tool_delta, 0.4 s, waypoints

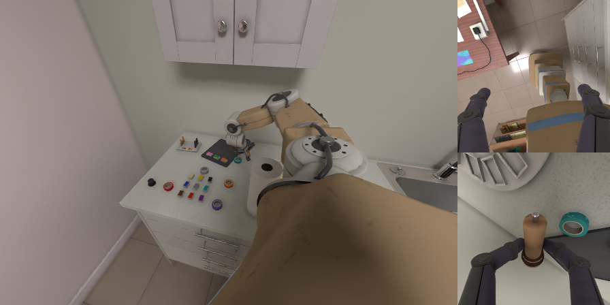R 95 538 696, 27 74 61, -89 44 -13, 21, tips 0 -19 145, 0 18 147. L -335 156 -92, 0 100 0, 49 0 87, 126, tips 0 75 146, 0 -74 147. Base. Head -61 38. Camera 611, 0 62 78, 100 0 0

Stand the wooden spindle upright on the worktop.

R482537472513492446485t500516493i500474489 L500500500500500500500 B500500500 E501500
